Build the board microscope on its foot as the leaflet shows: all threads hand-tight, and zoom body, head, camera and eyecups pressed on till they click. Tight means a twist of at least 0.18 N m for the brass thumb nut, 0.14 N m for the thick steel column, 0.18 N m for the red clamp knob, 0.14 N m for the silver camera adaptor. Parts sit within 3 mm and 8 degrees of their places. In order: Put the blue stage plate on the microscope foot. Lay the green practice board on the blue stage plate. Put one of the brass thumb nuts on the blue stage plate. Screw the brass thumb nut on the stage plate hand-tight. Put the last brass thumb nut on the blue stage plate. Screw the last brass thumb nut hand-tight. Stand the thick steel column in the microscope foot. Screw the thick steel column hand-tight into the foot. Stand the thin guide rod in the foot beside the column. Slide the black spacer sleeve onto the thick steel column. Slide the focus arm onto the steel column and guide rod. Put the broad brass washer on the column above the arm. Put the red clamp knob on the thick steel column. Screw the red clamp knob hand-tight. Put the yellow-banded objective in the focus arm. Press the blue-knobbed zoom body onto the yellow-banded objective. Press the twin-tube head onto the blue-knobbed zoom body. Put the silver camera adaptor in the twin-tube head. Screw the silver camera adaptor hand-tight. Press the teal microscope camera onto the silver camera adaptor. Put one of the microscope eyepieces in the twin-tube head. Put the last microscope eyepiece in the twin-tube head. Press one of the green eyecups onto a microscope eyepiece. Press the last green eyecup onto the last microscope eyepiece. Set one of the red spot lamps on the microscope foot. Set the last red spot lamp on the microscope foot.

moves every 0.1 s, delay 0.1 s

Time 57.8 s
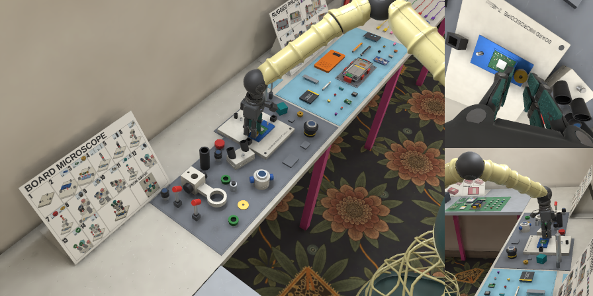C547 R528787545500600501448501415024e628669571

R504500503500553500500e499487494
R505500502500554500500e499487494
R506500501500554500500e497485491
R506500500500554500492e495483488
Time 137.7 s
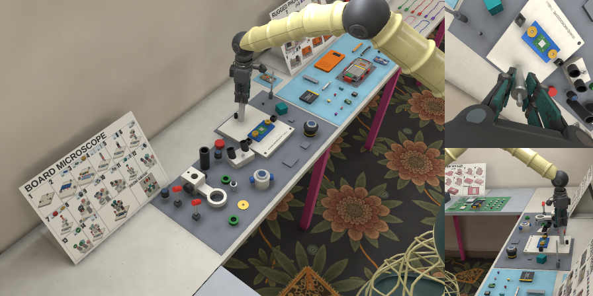C547 R518764568500600499457499410022e589644494

hold
hold
R500499500501500500515
R500499500501496500507
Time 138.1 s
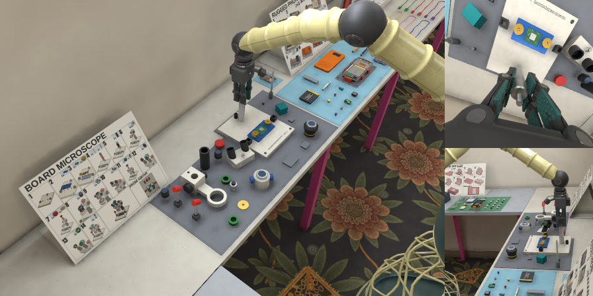C547 R518764568500600499446499416022e588644493

R501499499500475500500
R501501499500453500500e514488525
R501500500500443500500
R500499500499442500500
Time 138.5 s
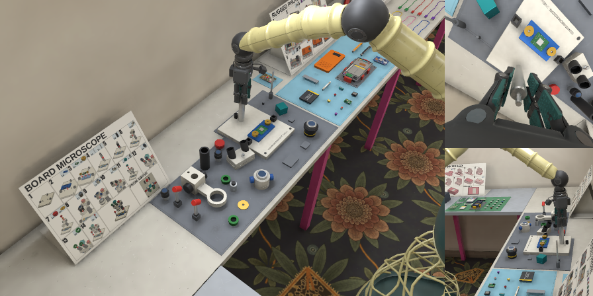C547 R518764568501600500490500401029e593640502

R500499499499442500500
R500499500499442501500
R500500500499442501500
R500500500499442500500
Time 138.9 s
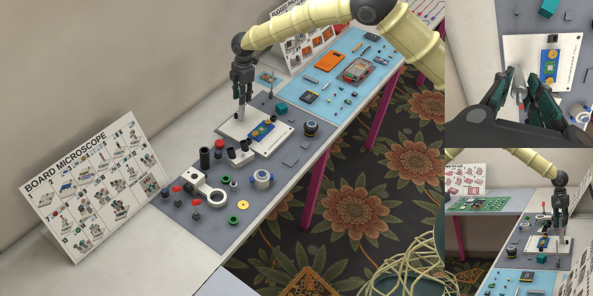C547 R518764568501600500570499429029e600637515

R500499499499442500500e519499535
R500499499499442501500
R501500500499441501500
R500500500499441500500
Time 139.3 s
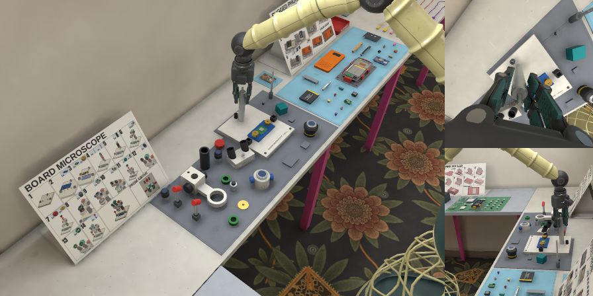C547 R518764568501600500600499509029e608638529

R499499499499442500500
R500499499499442501500e518509532
R501499499499442501500
R501500500500442501500e517512530
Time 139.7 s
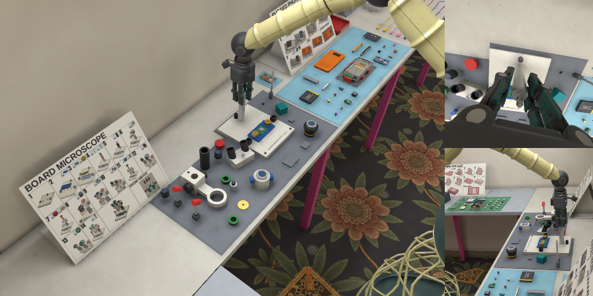C547 R518764568501600500556500583029e615641542

R500500499500442500500
R500500499499442500500
R500500499499441500500
R500500499499441501500e513518525
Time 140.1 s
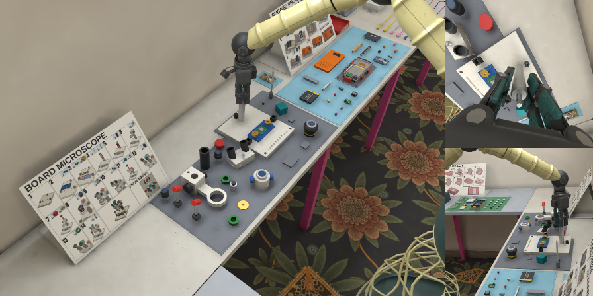C547 R518764568501600500472500596029e621648553

R500500499499443501500
R500500500500445500500
R500500499500445500500e509517518
R500499498499444500500
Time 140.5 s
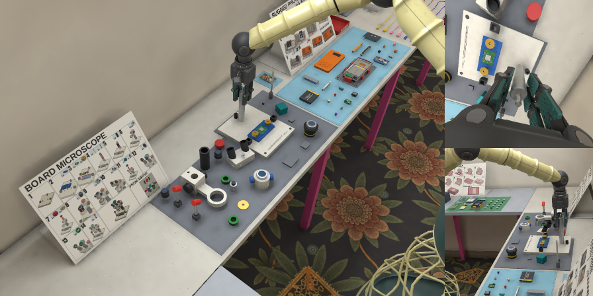C547 R518764568501600500409501542029e625655562

R501499500499445501500
R500500500499447501500
R500500499500461500500
R500500499500482500500
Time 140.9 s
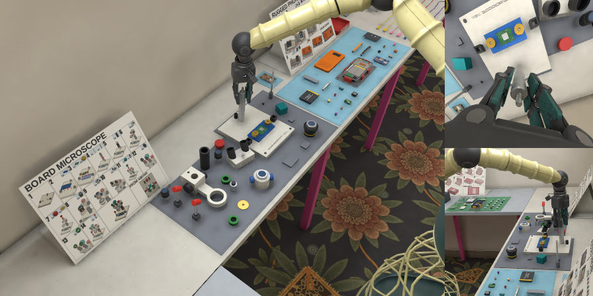C547 R518764568501600500407501464029e628660567

hold
hold
R500499499500523500487e499497497
R500499499500545500500
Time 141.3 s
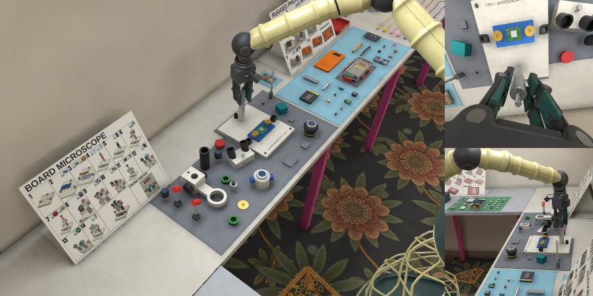C547 R518764568501600500408501461029e628660567

R500499499501553500500
R500499499501555499500e492485486
R500499499501556499500
R500499499500556499500
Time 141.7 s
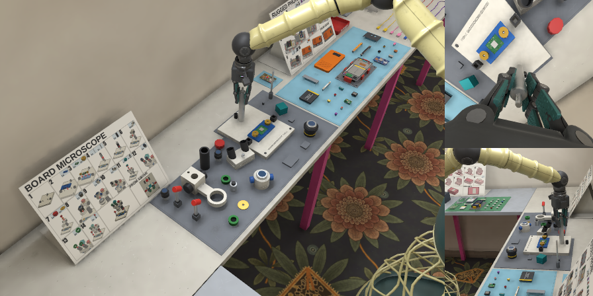C547 R518765568501600500408501539022e625654561

R500499499501556500490
R500499499501556499500e490484480
R500499499501556499500
R500499499501558499500
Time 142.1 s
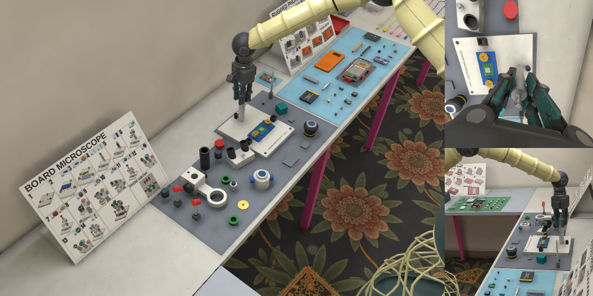C547 R518765568500600499468501595022e620647553

R500499499501559499500
R500499499501559499500e486486473
R500499499501558499500
R500499499501558499500
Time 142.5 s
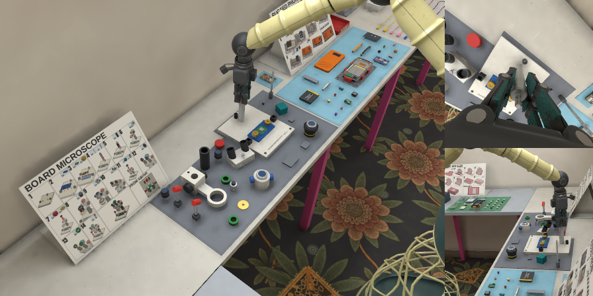C547 R518765568500600499553501585022e614641541

R500499499502559499500e482490467
R500499499502558498500
R500499499501559498500
R500499499501559499500
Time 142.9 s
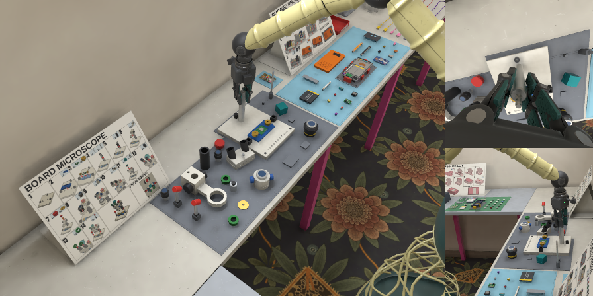C547 R518764568500600499599500513022e607638528

R500499499501558499500e481498466
R500499499501558499500
R500499499501558498500e482503467
R500498499501559498500
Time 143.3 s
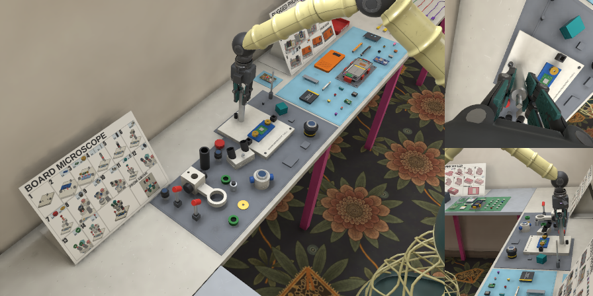C547 R518764568500600499573499431022e599638514

R500498499501559499500
R500498499502558499500
R500498500502558499500
R500498500502558499500e484511471
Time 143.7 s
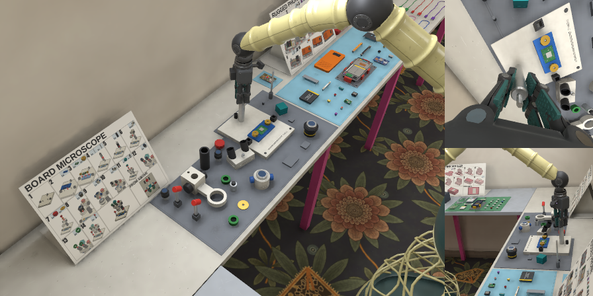C547 R518764568501600499493499400022e591642500

R500498500502546499500
R500498500501522500500
hold
R500498500501500500500
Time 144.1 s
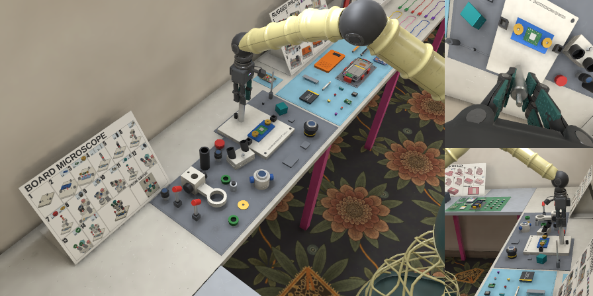C547 R518764568500600499443500418022e588644494

hold
hold
R500498499501499500515e498502495
R500498500501496500507e496504491
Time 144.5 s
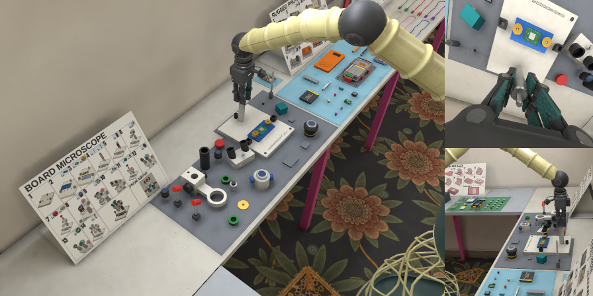C547 R518764568501600499443500418022e588644493

R500498500500481500500e499501497
R501500499500465500500
R501501500500455500500
R501501501499449500500
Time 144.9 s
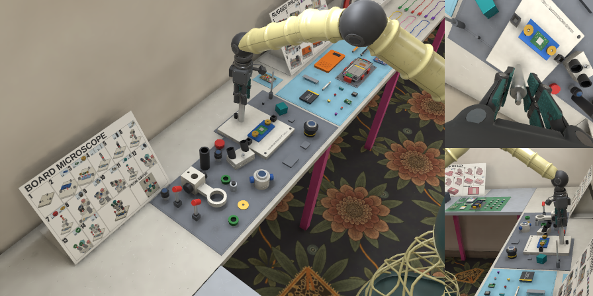C547 R518764568501600500484500401029e589643496

R500500500499445500500
R500499499499444501500
R501499499499444501500
R501499500499444501500
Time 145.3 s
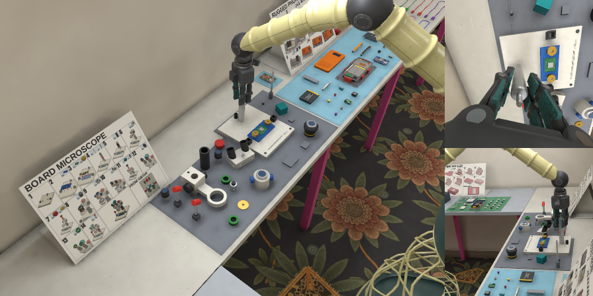C547 R518764568501600500563499422029e596639508

R500499500499444500500e518495533
R500500499500444500500
R500499499500444501500
R500499499499444501500
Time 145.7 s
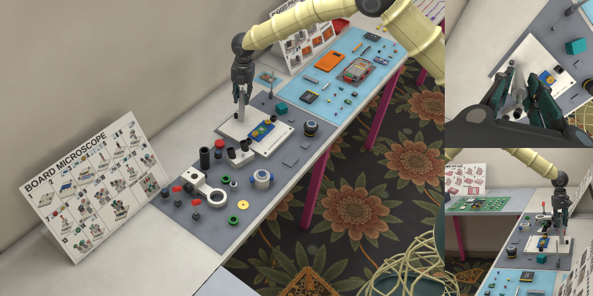C547 R518764568501600500600499496029e604637521

R500499500499443500500
R500500500499444500500e518506533
R500500500499444500500
R500499500499444500500
